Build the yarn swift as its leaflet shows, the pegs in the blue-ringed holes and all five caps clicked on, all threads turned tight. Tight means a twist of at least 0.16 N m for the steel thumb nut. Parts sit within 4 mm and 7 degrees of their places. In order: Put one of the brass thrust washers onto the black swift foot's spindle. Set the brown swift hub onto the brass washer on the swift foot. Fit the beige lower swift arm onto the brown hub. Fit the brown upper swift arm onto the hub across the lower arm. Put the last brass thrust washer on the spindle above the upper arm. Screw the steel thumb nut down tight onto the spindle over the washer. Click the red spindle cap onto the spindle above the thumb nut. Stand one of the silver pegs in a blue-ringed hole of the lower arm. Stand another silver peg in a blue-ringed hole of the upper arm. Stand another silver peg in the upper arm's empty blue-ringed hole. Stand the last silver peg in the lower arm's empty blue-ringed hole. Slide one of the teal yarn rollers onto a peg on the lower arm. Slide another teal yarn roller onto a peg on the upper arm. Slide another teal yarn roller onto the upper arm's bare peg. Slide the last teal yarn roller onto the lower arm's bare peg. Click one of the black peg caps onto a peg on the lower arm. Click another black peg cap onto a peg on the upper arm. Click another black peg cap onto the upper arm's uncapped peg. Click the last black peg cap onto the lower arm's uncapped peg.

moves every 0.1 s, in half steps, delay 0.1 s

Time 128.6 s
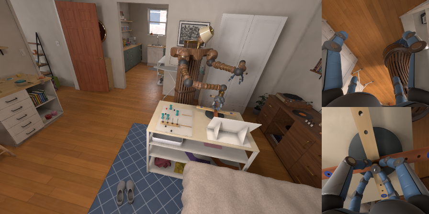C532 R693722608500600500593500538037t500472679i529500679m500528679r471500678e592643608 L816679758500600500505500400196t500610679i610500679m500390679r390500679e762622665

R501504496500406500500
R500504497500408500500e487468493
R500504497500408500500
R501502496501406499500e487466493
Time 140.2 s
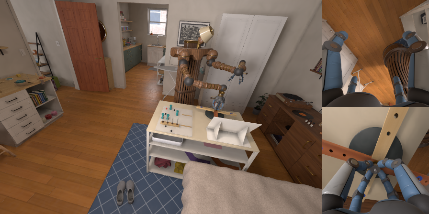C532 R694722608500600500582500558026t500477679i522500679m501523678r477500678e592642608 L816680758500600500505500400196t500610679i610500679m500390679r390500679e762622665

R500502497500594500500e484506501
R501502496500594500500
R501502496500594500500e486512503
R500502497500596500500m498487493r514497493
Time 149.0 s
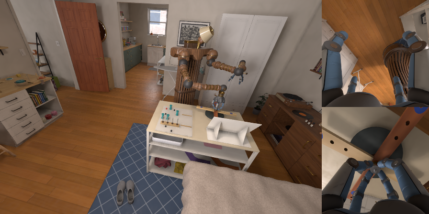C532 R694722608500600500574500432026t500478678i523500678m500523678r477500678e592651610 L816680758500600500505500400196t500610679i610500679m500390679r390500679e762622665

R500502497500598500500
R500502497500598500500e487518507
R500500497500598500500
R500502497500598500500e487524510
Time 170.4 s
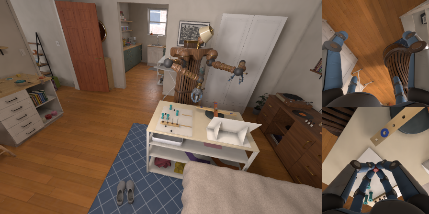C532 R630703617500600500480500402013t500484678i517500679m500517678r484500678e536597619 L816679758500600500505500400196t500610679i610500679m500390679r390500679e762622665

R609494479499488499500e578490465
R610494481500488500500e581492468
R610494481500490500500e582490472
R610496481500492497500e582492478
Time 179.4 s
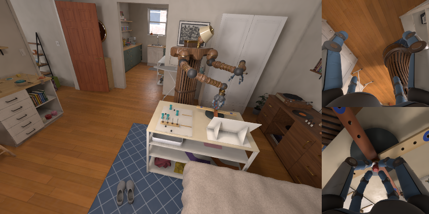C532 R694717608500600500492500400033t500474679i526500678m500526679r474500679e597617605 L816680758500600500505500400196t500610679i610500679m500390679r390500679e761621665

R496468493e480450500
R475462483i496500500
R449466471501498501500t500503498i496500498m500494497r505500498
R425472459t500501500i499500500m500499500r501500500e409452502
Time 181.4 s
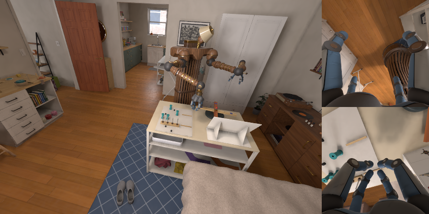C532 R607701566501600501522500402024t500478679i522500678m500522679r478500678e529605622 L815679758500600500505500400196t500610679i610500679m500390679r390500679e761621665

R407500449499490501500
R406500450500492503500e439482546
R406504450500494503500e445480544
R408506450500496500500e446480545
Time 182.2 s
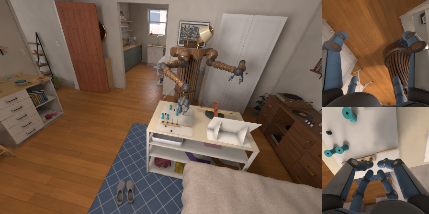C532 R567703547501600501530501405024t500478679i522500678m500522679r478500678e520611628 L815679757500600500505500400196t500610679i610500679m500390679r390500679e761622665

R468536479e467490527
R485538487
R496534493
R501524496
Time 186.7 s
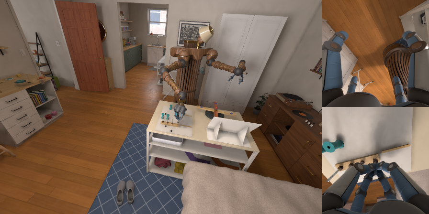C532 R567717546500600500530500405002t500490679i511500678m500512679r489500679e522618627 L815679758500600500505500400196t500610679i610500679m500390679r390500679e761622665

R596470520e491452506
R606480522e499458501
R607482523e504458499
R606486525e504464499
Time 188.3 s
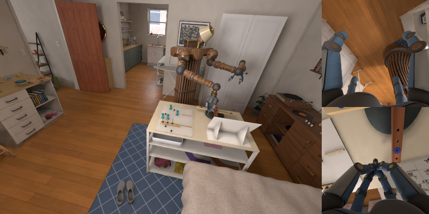C532 R659703570500600500530500405002t500490679i511500678m500512679r489500679e570610606 L816679758500600500505500400196t500610679i610500679m500390679r390500679e761621665

R606490525e558472493
R607490523e558476496
R607492523e562480498
R606492525e565478500
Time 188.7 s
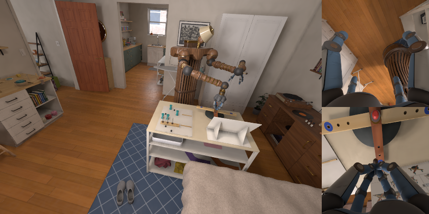C532 R682701577499600500530500405002t500490679i511500678m500512679r489500679e589610605 L816680758500600500505500400196t500610679i610500679m500390679r390500679e761621665

R607492523e571476503
R609492525t500512493i482501490m500480488e569476507
R609494525e572480510
R605496523e572484513
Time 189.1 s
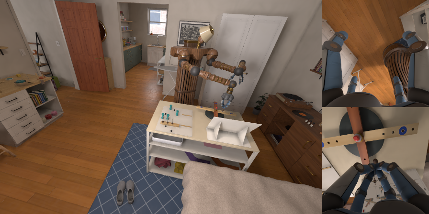C532 R705698583499600501530501405002t500490679i511500679m500512679r489500679e610611607 L816680758500600500505500400196t500610679i610500679m500390679r390500679e761621665

R603498522e571482517
R596502520e566486519
R589504519e556486520
R576510515e549484519
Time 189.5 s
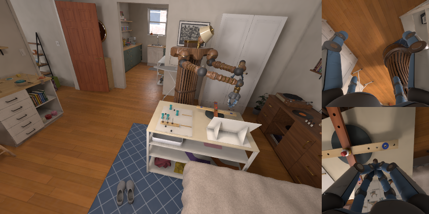C532 R726698589499600501530501405002t500490679i511500679m500512679r489500679e630614612 L816680758500600500505500400196t500610679i610500679m500390679r390500679e761621665

R564516510
R542524506
R525526500
R513524496
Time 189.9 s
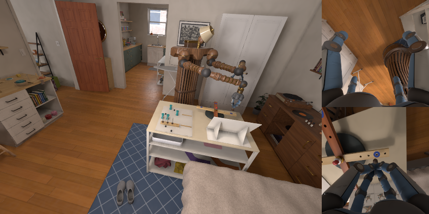C532 R736702592499600500530501405002t500490679i511500679m500512679r489500679e640618617 L816680758500600500505500400196t500610679i610500679m500390679r390500679e761621665

R506518494i482501489r517502490
R503512494
R503508494
hold
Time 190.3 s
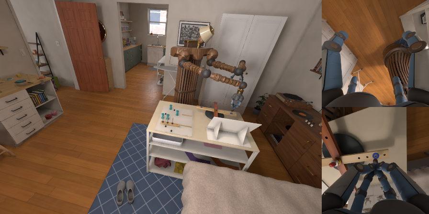C532 R736705591500600500530500405002t500490679i511501679m500512679r489500679e640619617 L816679758500600500505500400196t500610679i610500679m500390679r390500679e761621665

hold
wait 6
R506512500500500497500
R510520504
R507522501
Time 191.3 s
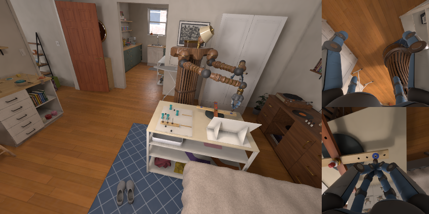C532 R737706592501600500530500405002t500490679i511501679m500512679r489500679e640620617 L816680758500600500505500400196t500610679i610500679m500390679r390500679e761621665

R506518497
R503514494
R503512494
R503512494
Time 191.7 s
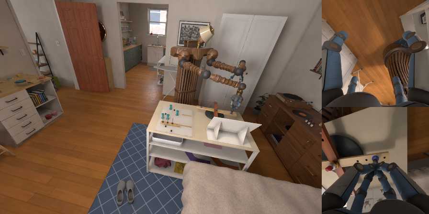C532 R737709593501600500530500405002t500490679i511501679m500512679r489500679e640622617 L816680758500600500505500400196t500610679i610500679m500390679r390500679e761621665

R503514494
R503514494
R504516496e480476489
R504516496e479474490
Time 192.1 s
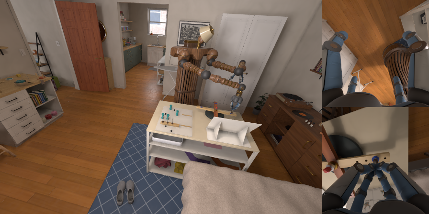C532 R737711593501600500530500405002t500490679i511501679m500512679r489500679e641623617 L816680758500600500505500400196t500610679i610500679m500390679r390500679e761622665

R503512494
R503506494
hold
hold
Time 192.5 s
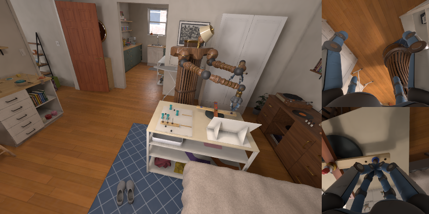C532 R737713593501600500530500405002t500490679i511501679m500512679r489500679e641624618 L816680758500600500505500400196t500610679i610500679m500390679r390500679e761621665

hold
R504504496t500509495i486501491m500484491r514501492
Rt500503498i495500497m500494497r505500497
Rt500499500i501500500m500501500r499500500
Rt500499500i501500500m500501500r499500500
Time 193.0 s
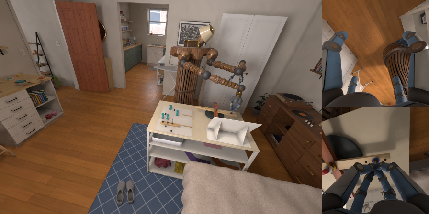C532 R737713593501600500530499405004t500489679i512500679m500513680r488500679e641624618 L816680758500600500505500400196t500610679i610500679m500390679r390500679e761621665

R504502493t500499500i502500500m500502500r498500500
R504500493t500498499m500502499r498500499
Rt500494499i505500499m500505499r495500499
Rt500490500i508500500m500508500r492500500
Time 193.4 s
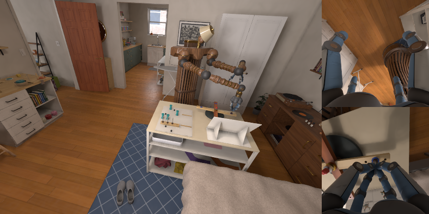C532 R737713593501600500530499405009t500487679i514500679m500515679r486500679e641623618 L816680758500600500505500400196t500610679i610500679m500390679r390500679e761621665

Rt500492500i507500500m500506500
hold
Rt500499500
hold
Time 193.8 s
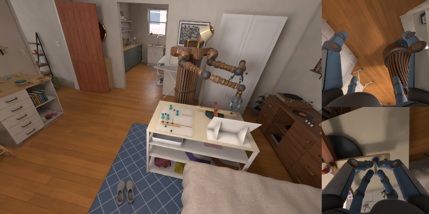C532 R737713593501600500530499405024t500478679i521500679m500522679r479500679e641623618 L816680758500600500505500400196t500610679i610500679m500390679r390500679e761621665

hold
R504504496
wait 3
R503484494
R501466493
R490448490
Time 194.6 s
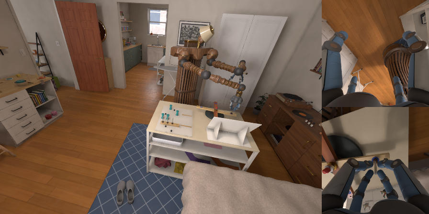C532 R737709593501600500530499405024t500478679i522500679m500522679r478500679e640622617 L816680758500600500505500400196t500610679i610500679m500390679r390500679e761621665

R473442487e439434470 Le531486520
R441454480e411436461
R411474473e387446457
R396488468e374448461
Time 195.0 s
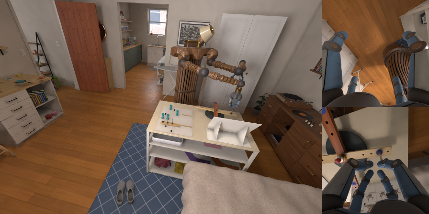C532 R725699590501600499530498405024t500478679i522500679m500522679r479500679e626614611 L816680758500600500505500400196t500610679i610500679m500390679r390500679e761620665

R394494470e376454468
R396498471e377464475
R397498470e378462482
R396504471e384464488
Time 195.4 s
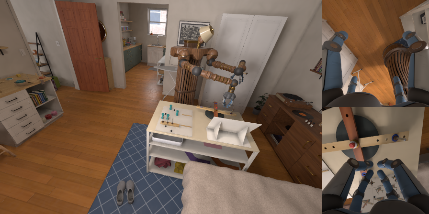C532 R701697584502600499530498405024t500478679i522500679m500522679r479500679e604610606 L816680758500600500505500400196t500610679i610500679m500390679r390500679e761621665

R394504470e384466494
R396504468e383464501
R396506468e387470505
R397504470e387468511
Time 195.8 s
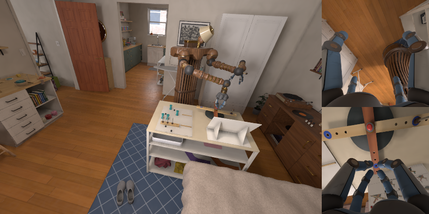C532 R678697578501600499530499405024t500478679i522500679m500522679r479500679e583608605 L816680758500600500505500400196t500610679i610500679m500390679r390500679e762621665

R397504470e387466516
R397504470e391468521
R394504470e392470525
R394504470e392468530
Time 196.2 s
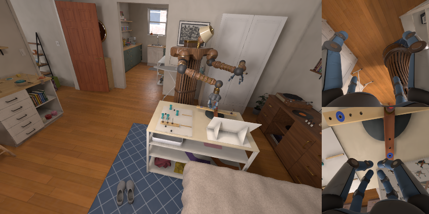C532 R655698573501600500530499405024t500478679i522500679m500522679r478500679e564606608 L816679758500600500505500400196t500610679i610500679m500390679r390500679e762621665

R396504468501500501500e394472535
R397506470e401476536
R397504470e402474540
R397504470e402468546
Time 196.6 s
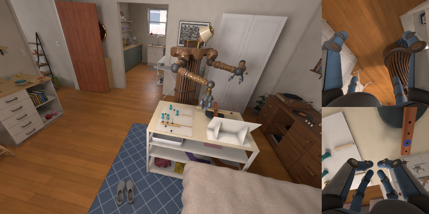C532 R632698567501600500530500405024t500478679i522500679m500522679r478500679e547606613 L815679758500600500505500400196t500610679i610500679m500390679r390500679e762621665

R394504470e406472548
R394504470e409474550
R397504470e413476552
R397504470500500503500e416474555
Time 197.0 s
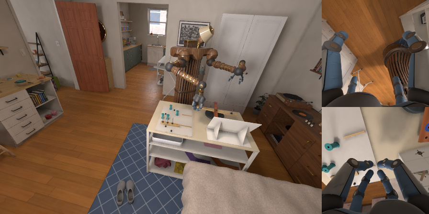C532 R608698561501600500530500405024t500478679i522500679m500522679r479500679e533605620 L815679758500600500505500400196t500610679i610500679m500390679r390500679e761621665

R397504470e418480556
R397506470e423478556
R396506468e428476558
R396506468e428480560
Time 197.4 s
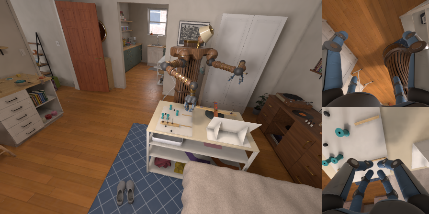C532 R585699556500600500530500405024t500478679i522500679m500522679r478500679e523606627 L815679758500600500505500400196t500610679i610500679m500390679r390500679e761621665

R397506470e433488555
R398510471e436490555
R401514471e443488551
R411520473e447490549
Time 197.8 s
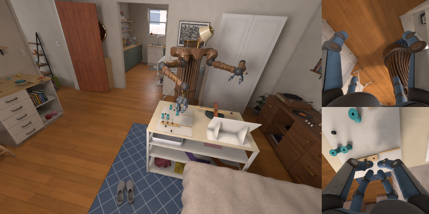C532 R562700550500600500530500405024t500478679i522500679m500522679r478500679e515608632 L815679758500600500505500400196t500610679i610500679m500390679r390500679e761621665

R422522476e453494544
R441530480e456496544
R459538487e462500535
R480540491e464496535
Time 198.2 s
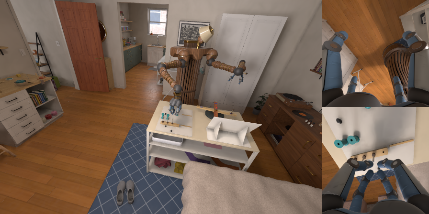C532 R549706547500600501530500405024t500478679i522500679m500522679r478500679e513613634 L815679757500600500505500400196t500610679i610500679m500390679r390500679e761621665

R496536493
R503526494
R503516494
R501512496
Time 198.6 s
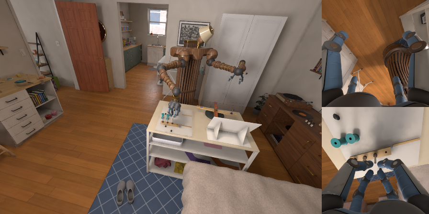C532 R548712546500600500530500405024t500478679i522500679m500522679r478500679e514616633 L815679757500600500505500400196t500610679i610500679m500390679r390500679e761621665

hold
R501504496
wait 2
R501516499
R503528500
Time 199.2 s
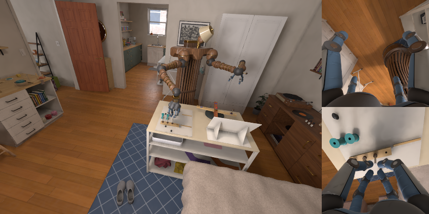C532 R548713546500600500530500405024t500478679i522500679m500522679r478500679e514617633 L815679757500600500505500400196t500610679i610500679m500390679r390500679e761621665

R501540499
R501544496
R501542496e470496530
R501534496e470492527
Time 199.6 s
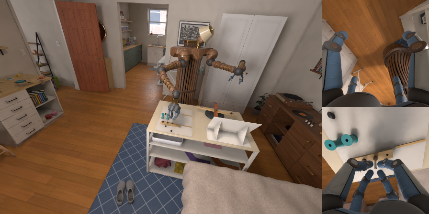C532 R548721547500600500530500405024t500478679i522500679m500522679r478500679e514622633 L815679757500600500505500400196t500610679i610500679m500390679r390500679e761621665

R501526496e469490528
R503522497e467488530
R501514496
R501514496
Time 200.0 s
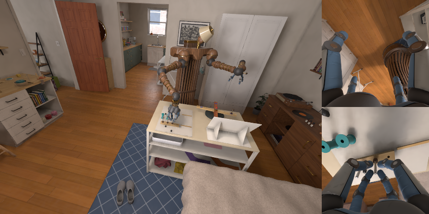C532 R548726547500600500530500405024t500478679i522500679m500522679r478500679e515624633 L815679757500600500505500400196t500610679i610500679m500390679r390500679e761621665

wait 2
R501502496
hold
Rt500503500i497500500m500497500r503500500
Rt500505500i495500500m500495500r505500500
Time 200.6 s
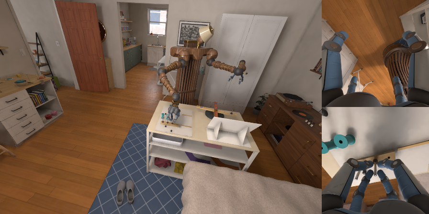C532 R548727547500600500530500405024t500478679i521500679m500522679r479500679e515624633 L815679757500600500505500400196t500610679i610500679m500390679r390500679e761621665

Rt500505500i495500500m500495500r506500500
Rt500505500i494500500m500494500r506500500
Rt500505500i494500500m500494500r506500500
Rt500505500i494500499m500494499r506500499
